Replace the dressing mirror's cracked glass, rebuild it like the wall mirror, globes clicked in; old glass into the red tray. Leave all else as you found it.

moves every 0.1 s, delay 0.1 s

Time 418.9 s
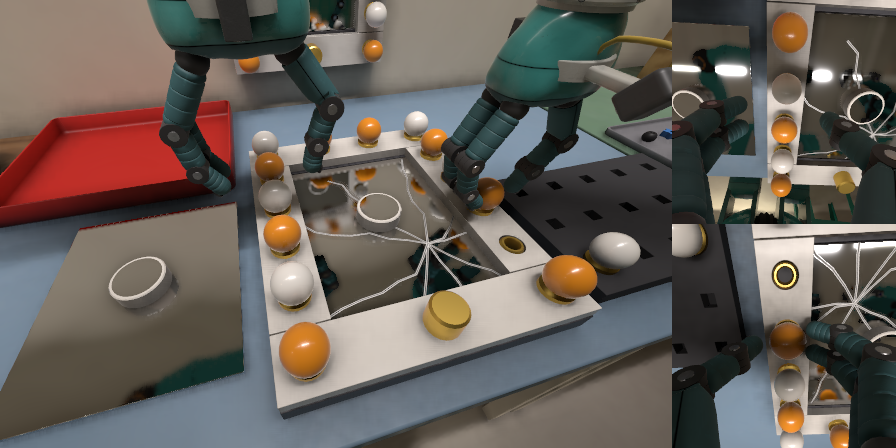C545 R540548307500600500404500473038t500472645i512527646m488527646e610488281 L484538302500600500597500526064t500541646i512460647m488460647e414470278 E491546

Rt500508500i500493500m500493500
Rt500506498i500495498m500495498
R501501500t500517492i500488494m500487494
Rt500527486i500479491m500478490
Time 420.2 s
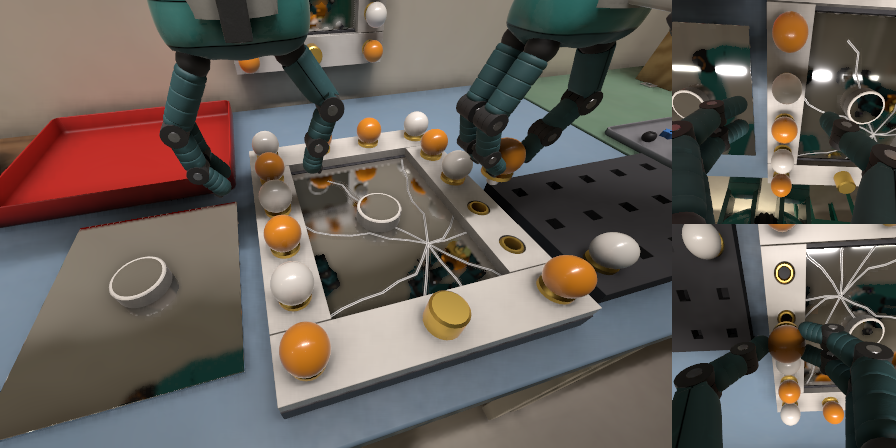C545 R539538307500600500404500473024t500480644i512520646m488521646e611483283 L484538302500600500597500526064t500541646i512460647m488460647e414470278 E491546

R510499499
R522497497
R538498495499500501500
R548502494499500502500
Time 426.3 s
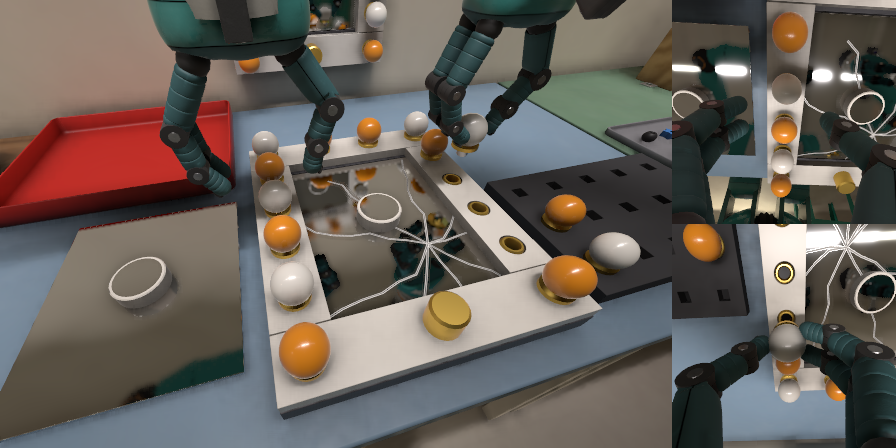C545 R536538320500600500404500473024t500481644i512521646m488521646e603484287 L484538302500600500597500526064t500541646i512460647m488460647e414470278 E491546

R539498504
R550499506500500501500
R556500507499500501500
R556500507
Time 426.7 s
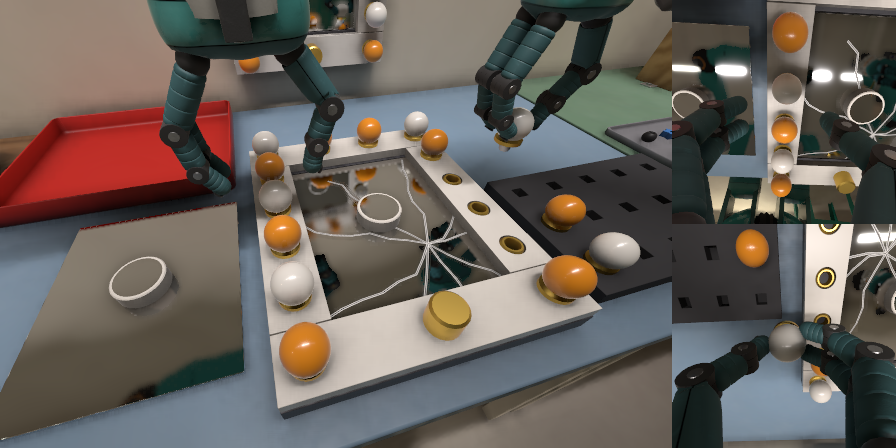C545 R551537321500600500404500473024t500481644i512521646m488521646e614480280 L484538302500600500597500526064t500541646i512460647m488460647e414470278 E491546

R556502506500500501500
R554504506
R542508505
R527510503
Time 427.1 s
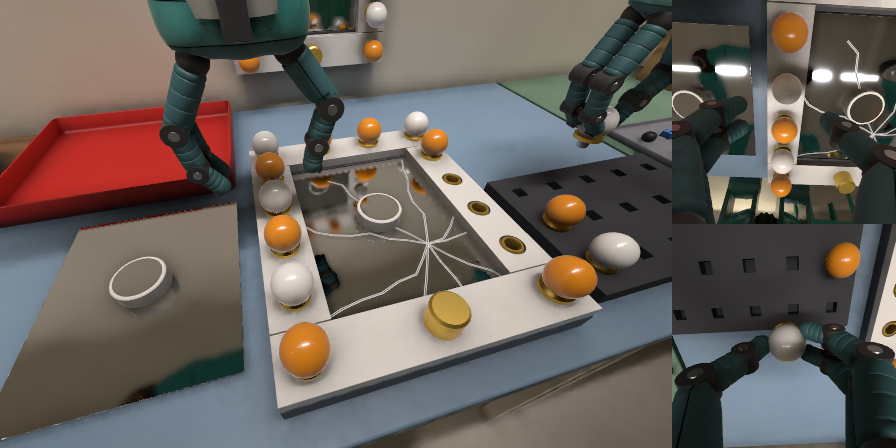C545 R577538324498600499404498473024t500481644i512521646m488521646e627473267 L484538302500600500597500526064t500541646i512460647m488460647e414470278 E491546

R512507501
R504502501
hold
hold
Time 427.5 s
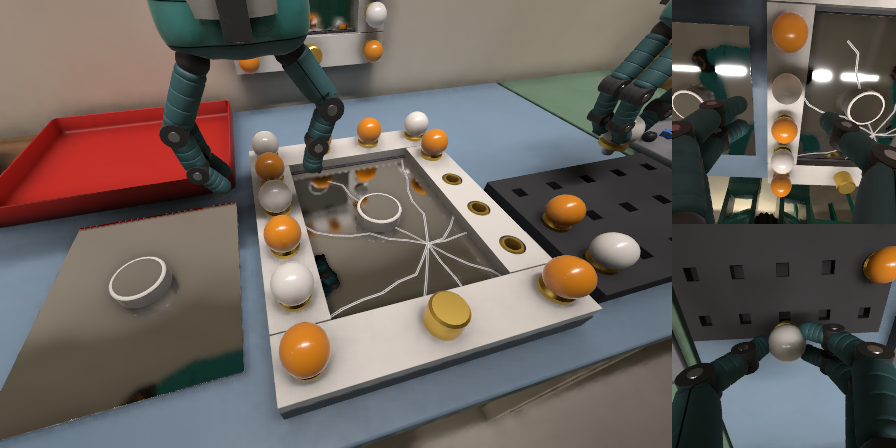C545 R583540325498600499404498473024t500481644i512521646m488521646e628473266 L484538302500600500597500526064t500541646i512460647m488460647e414470278 E491546

hold
hold
R499500500
hold
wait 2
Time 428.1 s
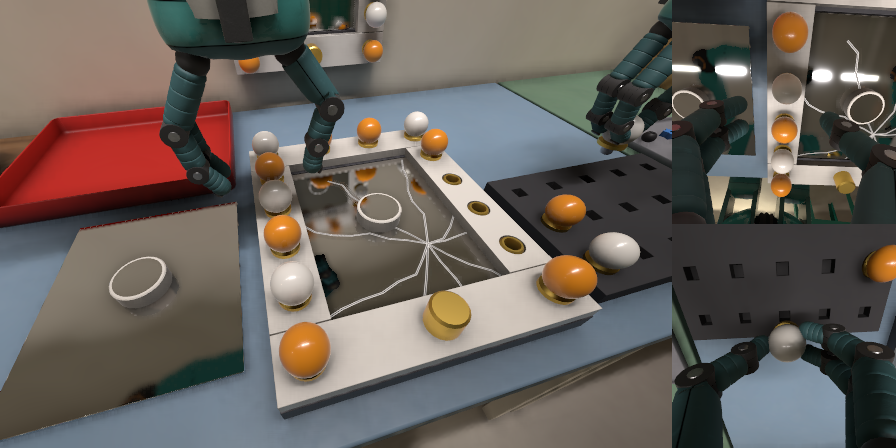C545 R582540325498600499404498473024t500481644i512521646m488521646e628473266 L484538302500600500597500526064t500541646i512460647m488460647e414470278 E491546

R500509499499500501500
R501518498
R501522499
R500519500
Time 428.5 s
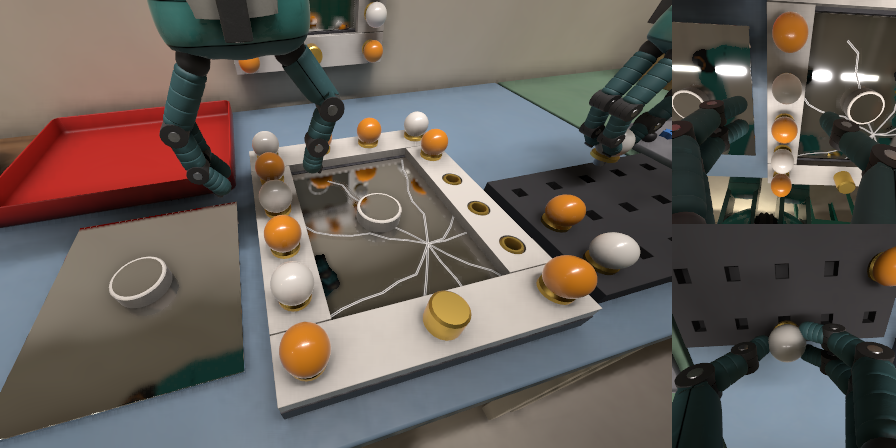C545 R582545324498600498404497473024t500481644i512521646m488521646e628475266 L484538302500600500597500526064t500541646i512460647m488460647e414470278 E491546

R500515500
R500512500
R500507500
hold
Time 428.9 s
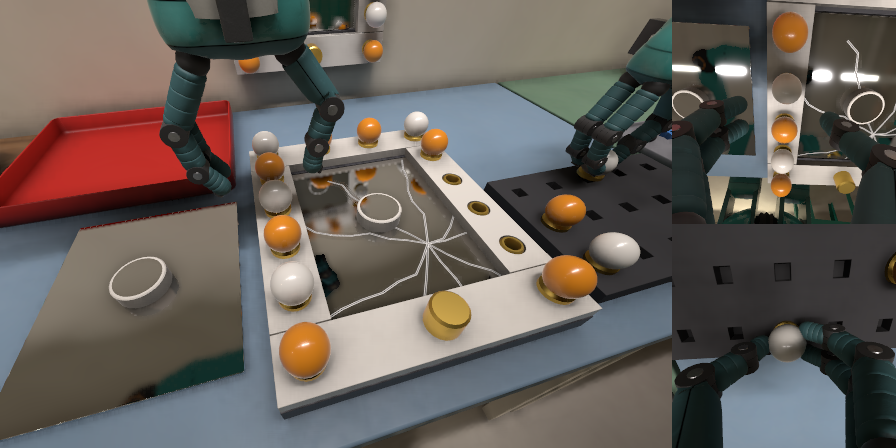C545 R582552324497600498404497473024t500481644i512521646m488521646e627478266 L484538302500600500597500526064t500541646i512460647m488460647e414470278 E491546

hold
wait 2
R500502500t500514494i500488496m500487496
R500503500t500501500i500499500m500499500
Rt500499500i500501500m500501500
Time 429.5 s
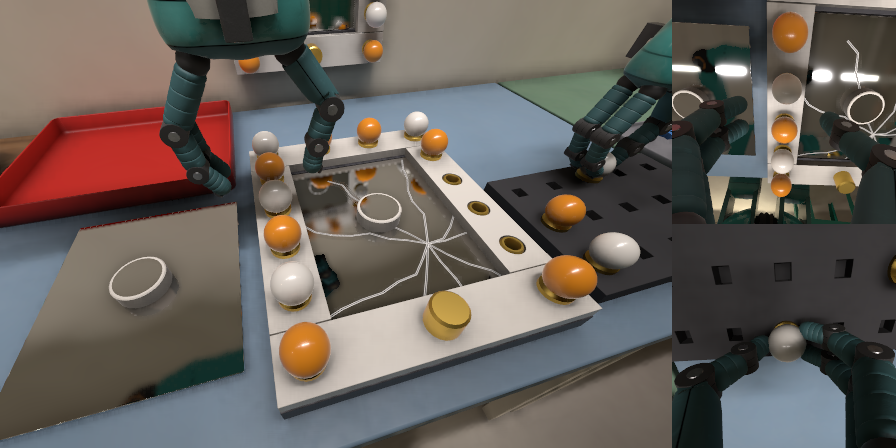C545 R582552325498600499404497473024t500480644i512521646m488521646e627478266 L484538302500600500597500526064t500541646i512460647m488460647e414470278 E491546

Rt500498500i500503500m500503500
Rt500497500i500504500m500504500
R500499500t500492500i500508500m500507500
R500491500t500491501m500507500e502491500
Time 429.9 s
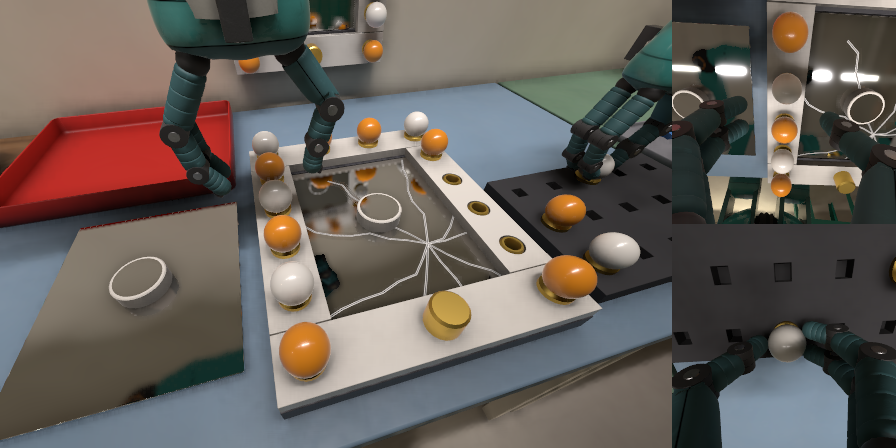C545 R582552324498600498404497473031t500477644i512525646m488525646e627479266 L484538302500600500597500526064t500541646i512460647m488460647e414470278 E491546

R499481500m500505500
R491472501
R480469503
R468476505500500499500
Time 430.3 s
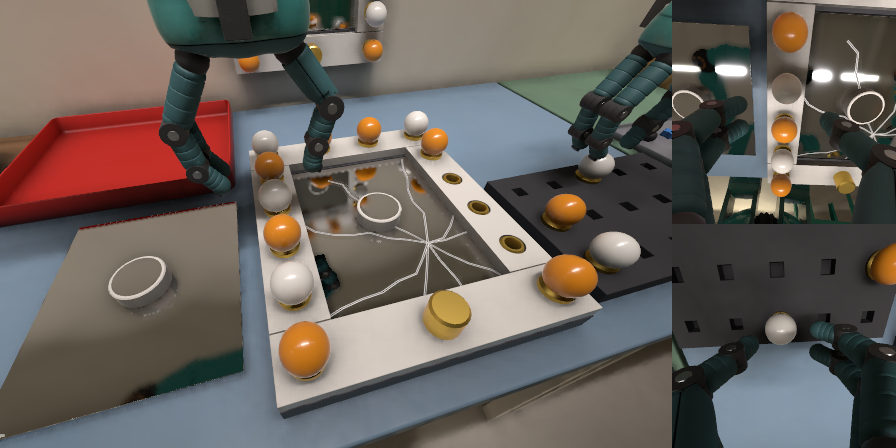C545 R580543325498600499404497473045t500469645i512531646m488531647e628474267 L484538302499600500597500526064t500541646i512460647m488460647e414470278 E491546

R458486506
R452494508
R451498509
R451500508
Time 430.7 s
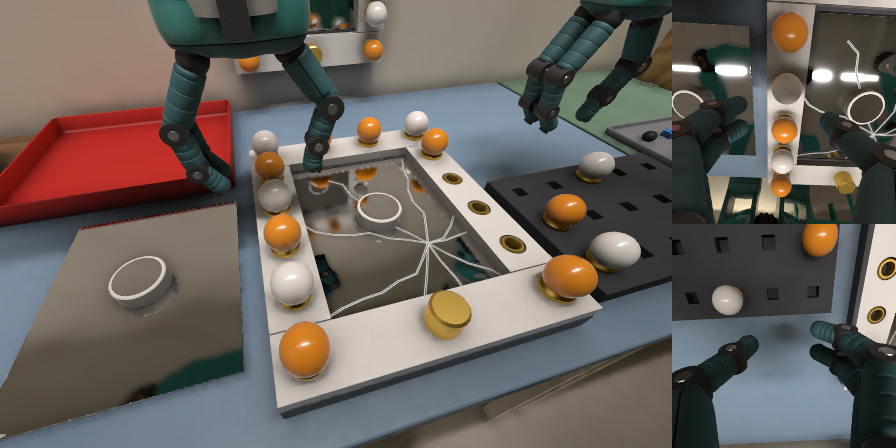C545 R562538328498600499404498473045t500469645i512531646m488531647e619477276 L484538302499600500597501526064t500541646i512460647m488460647e414470278 E491546

R451500507501500499500
R451501507
R454503507
R464505506
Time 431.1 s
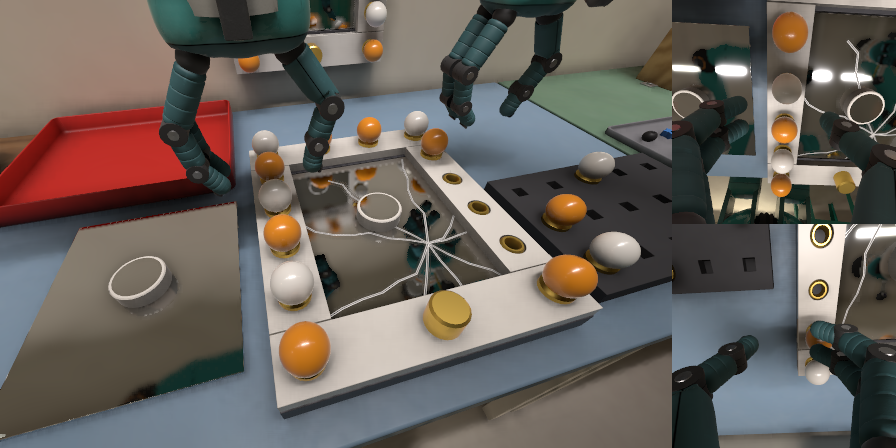C545 R541538331499600499404499473045t500469645i512531646m488531647e605482287 L484538302499600500597501526064t500541646i512460647m488460647e414470278 E491546

R475506504
R487505502
hold
hold
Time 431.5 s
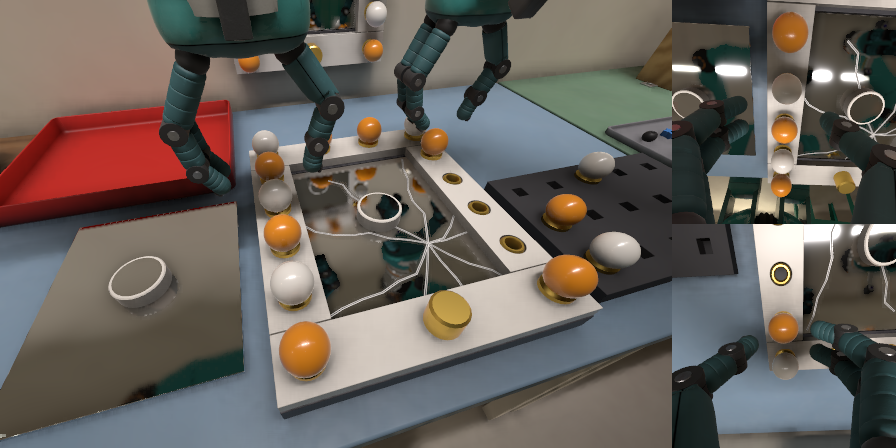C545 R532540332500600499404499473045t500469645i512531646m488531647e595485292 L484538302499600500597500526064t500541646i512460647m488460647e414470278 E491546

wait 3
R501500500
hold
R501500500
hold
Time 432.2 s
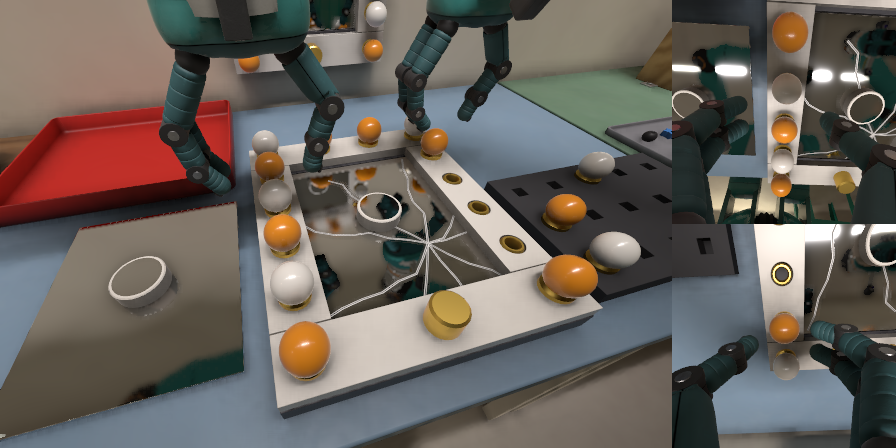C545 R532540332499600499404499473045t500469645i512531646m488531647e595485292 L484538302500600500597500526064t500541646i512460647m488460647e414470278 E491546

hold
R500508500500500499500
R501517501t500502500i500497500m500497500
R501520501500500499500t500507498i500495499m500495499
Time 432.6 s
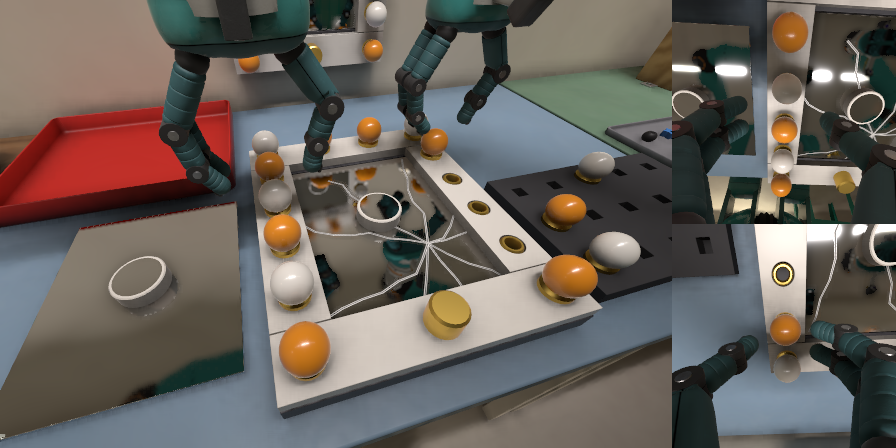C545 R532544333500600499404500473045t500469645i512531646m488531647e595486292 L484538302500600500597500526064t500541646i512460647m488460647e414470278 E491546

R500516501t500503500i500498500m500497500
R500510500t500510500i500491500m500490500
Rt500510501i500490501m500489501
R500501500i500489500
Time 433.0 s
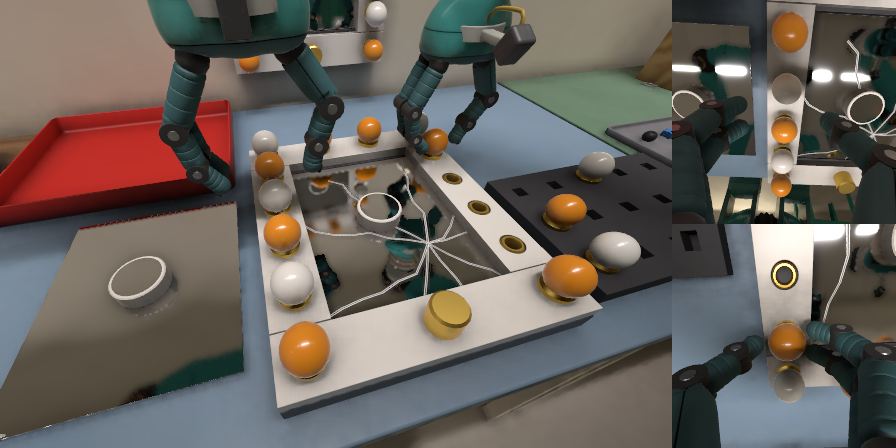C545 R532548333501600499404501473033t500475645i512525646m488525646e594488291 L484538302500600500597500526064t500541646i512460647m488460647e414470278 E491546

Rt500504498i500498499m500496498
Rt500515493i500490496m500488495
Rt500526486i500482492m500480491
Rt500527486i500479492m500478491
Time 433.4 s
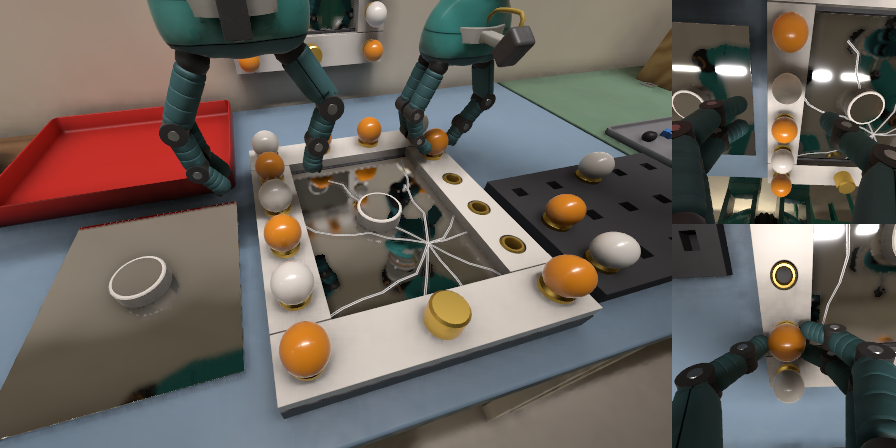C545 R532548333501600500404501473025t500480645i512522646m488522646e594488291 L484538302500600500597500526064t500541646i512460647m488460647e414470278 E491546

R500496500t500529486i500477491m500475490
R500478500t500528486
R500460500
R500469499
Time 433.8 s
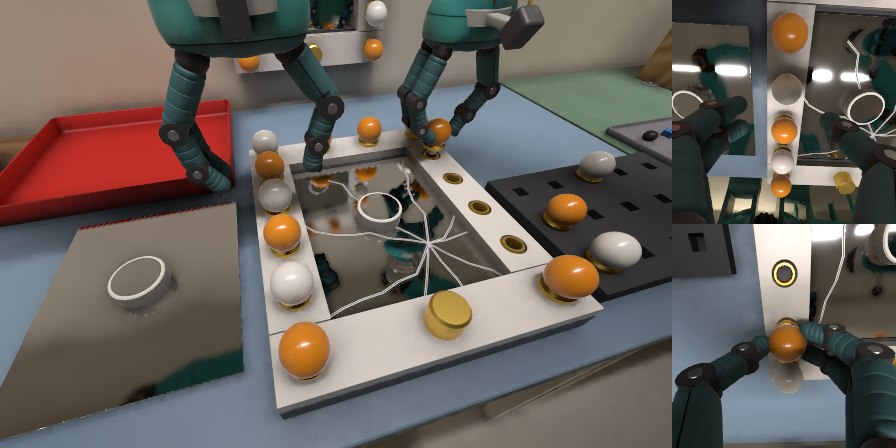C545 R532540333501600500404501473024t500481644i512521646m488521646e595484292 L484538302499600500597500526064t500541646i512460647m488460647e414470278 E491546

R500490499
hold
hold
R508499495
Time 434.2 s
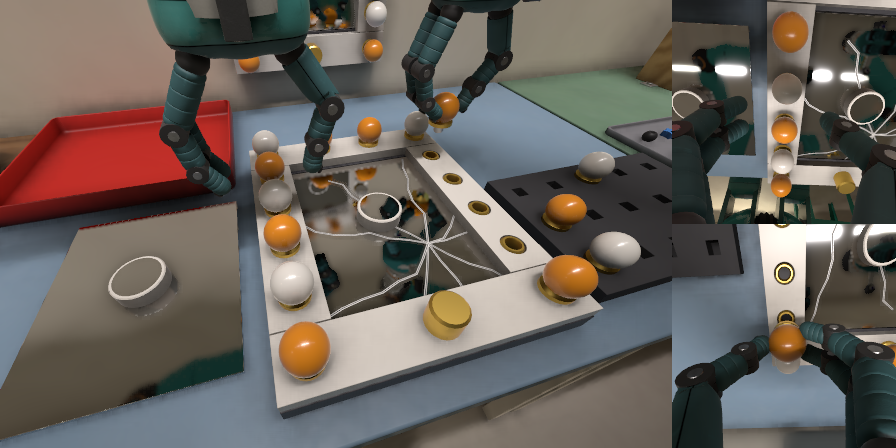C545 R532537333501600500404501473024t500481644i512521646m488521646e595483292 L484538302500600500597500526064t500541646i512460647m488460647e414470278 E491546

R517497489
R529498483500500501500
R538500478
R542502475499500501500 L500500500
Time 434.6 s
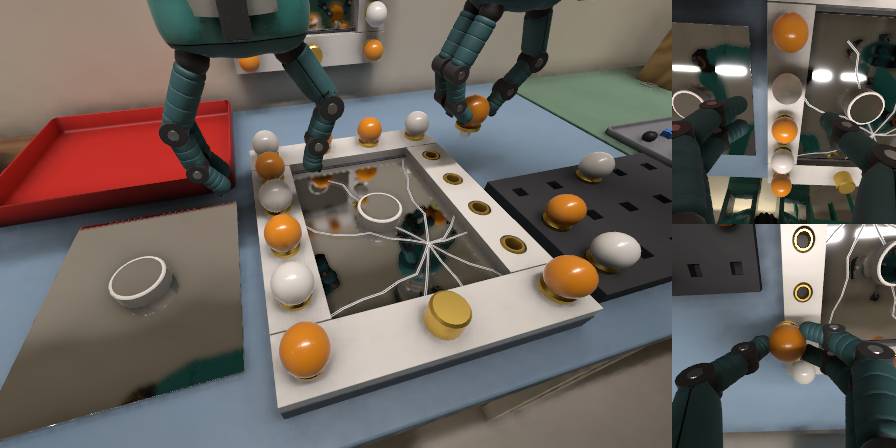C545 R544537326500600500404500473024t500481644i512521646m488521646e607482286 L484538302500600500597500526064t500541646i512460647m488460647e414470278 E491546

R539504475
R530508481499500501500
R519510489
R509508495
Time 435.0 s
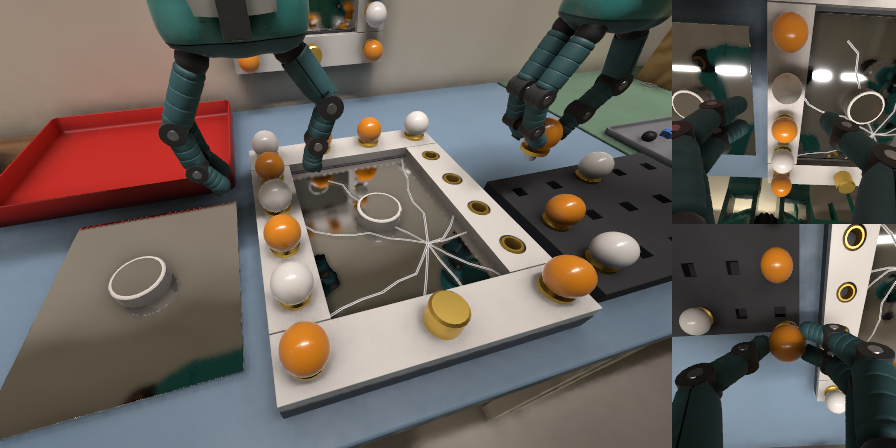C545 R556539318498600499404498473024t500481644i512521646m488521646e618479277 L484538302500600500597500526064t500541646i512460647m488460647e414470278 E491546

hold
hold
hold
hold
R499509501500500501500
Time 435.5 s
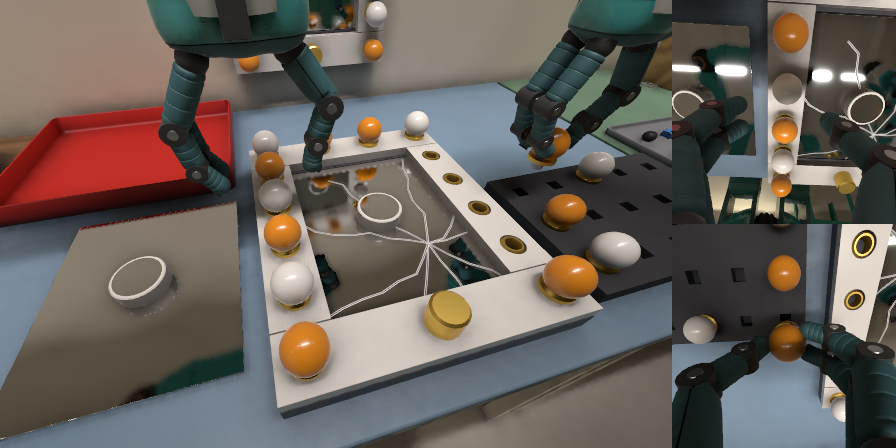C545 R558540317498600499404498473024t500481644i512521646m488521646e620479275 L484538302500600500597500526064t500541646i512460647m488460647e414470278 E491546

R499517502
R500521501
R500518500
R500516500
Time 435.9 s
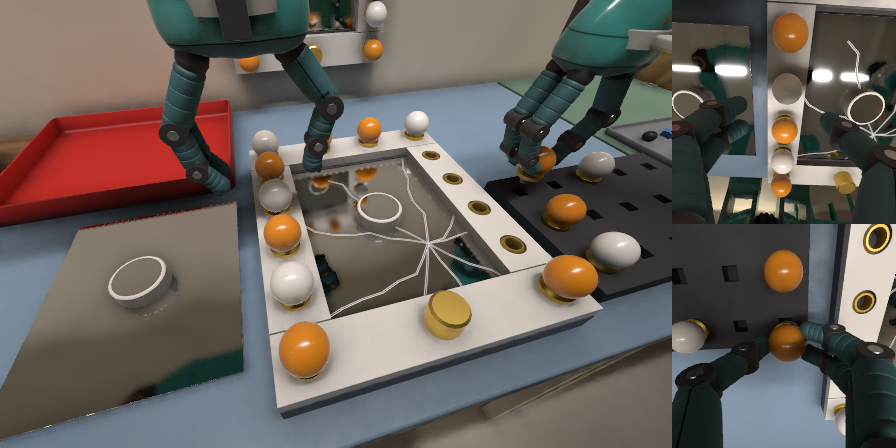C545 R557547318498600499404497473024t500481644i512521646m488521646e619482275 L484538302500600500597500526064t500541646i512460647m488460647e414470278 E491546

R500512500501500500500
R500507500
hold
hold
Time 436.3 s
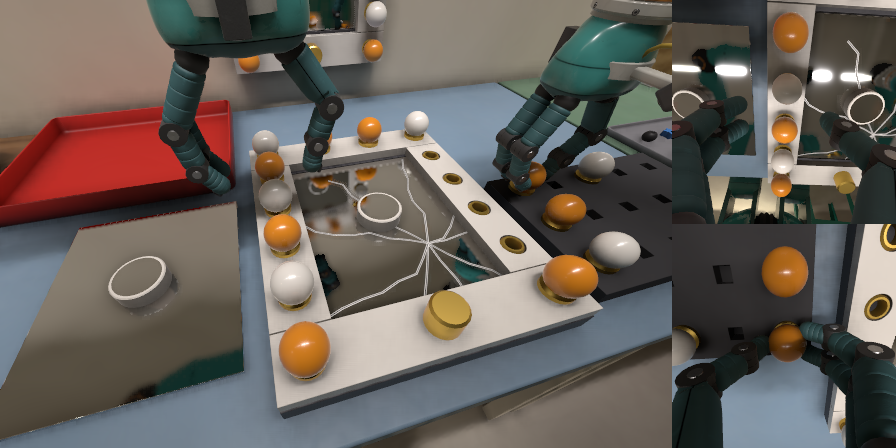C545 R557551318498600500404498473024t500481644i512521646m488521646e619485274 L484538302500600500597500526064t500541646i512460647m488460647e414470278 E491546

hold
R500501500t500514495i500488497m500487496
R500503500t500501500i500499500m500499500
Rt500499500i500501500m500501500
Rt500498500i500503500m500503500
Rt500497500i500503500m500503500
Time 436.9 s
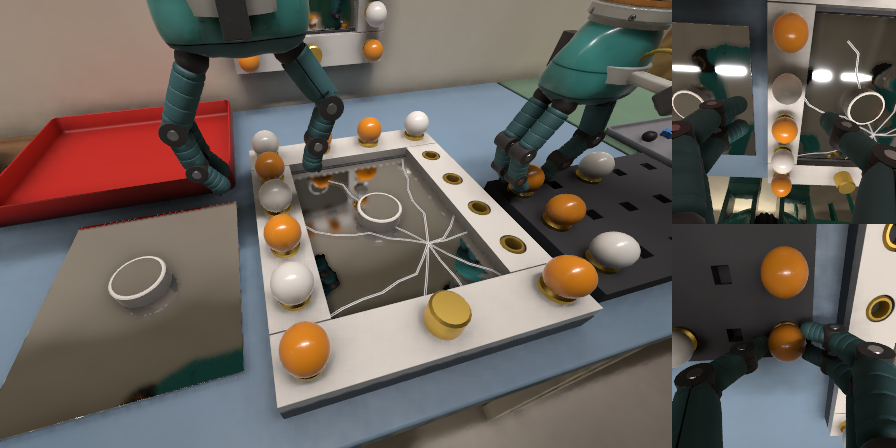C545 R557552318498600500404498473027t500479645i512522646m488523647e619485274 L484538302500600500597500526064t500541646i512460647m488460647e414470278 E491546

R500499500t500492500i500508500m500507500
R500490500t500491500i500508500m500507500
R500481500t500495501i500503500m500503500
R500476500t500490501i500509500m500509500
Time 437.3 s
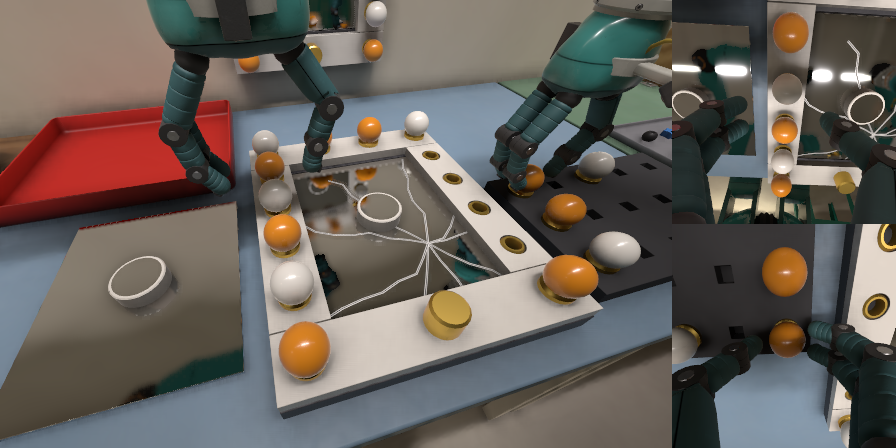C545 R557549318498600500404498473042t500471645i512530646m488530647e619484274 L484538302500600500597500526064t500541646i512460647m488460647e414470278 E491546

R499476500t500490501i500509500m500509500
R493479499
R486485497500500499500
R480492495e489499511
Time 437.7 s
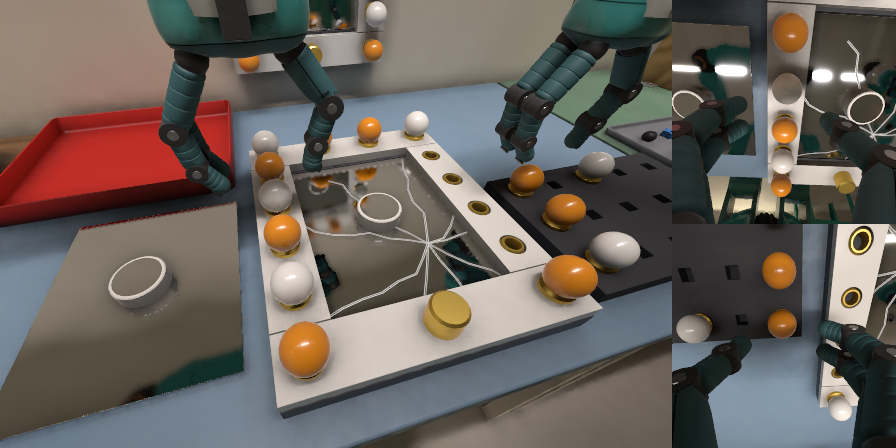C545 R555540317498600500404498473060t500461646i512538646m488538647e619480275 L484538302499600500597500526064t500541646i512460647m488460647e414470278 E491546

R478498494
R476500494
R475501494500500499500
R476501494
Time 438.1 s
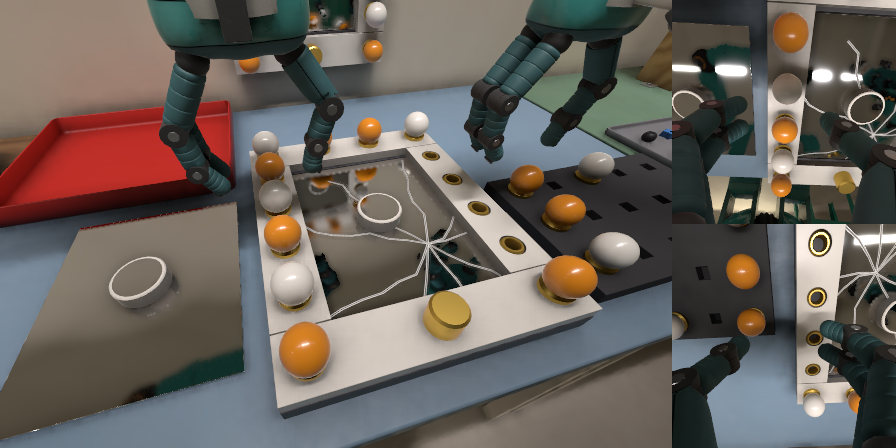C545 R546539315499600500404499473061t500461646i512539646m488539647e614481280 L484538302499600500597500526064t500541646i512460647m488460647e414470278 E491546

R478503495
R484511496
R492518498
R498515499
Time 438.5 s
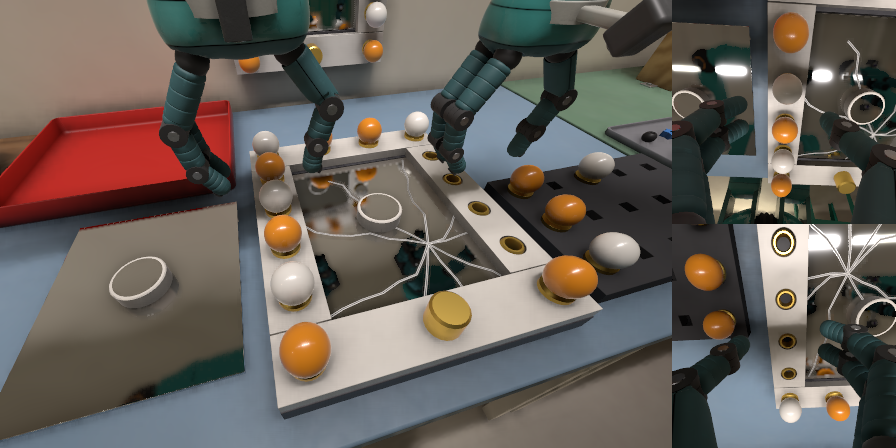C545 R538542313500600500404500473061t500461646i512539646m488539647e608485284 L484538302499600500597500526064t500541646i512460647m488460647e414470278 E491546

R499505500500500500500
R500500500
hold
R500502500
